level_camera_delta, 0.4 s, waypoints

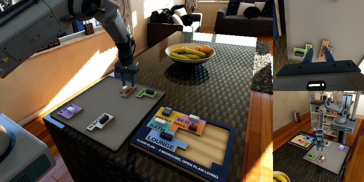R -67 440 744, 0 100 0, -96 0 28, 38. Base. Camera 532, -3 55 84, 100 6 0

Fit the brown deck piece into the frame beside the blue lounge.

R471523562500530500500 B500500500
